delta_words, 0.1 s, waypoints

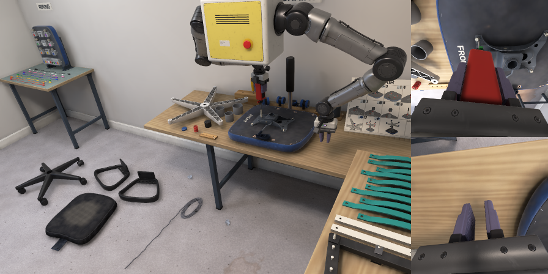R 467 872 1283, 2 100 -5, -87 4 49, 20. L 223 766 1720, 1 100 0, 67 0 -74, 42. Base. Camera 1640, -7 52 85, 99 14 0

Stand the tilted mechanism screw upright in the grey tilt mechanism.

R right 0 tipaway 0 L left 1 up 12 ccw 2 close 10 B500500500
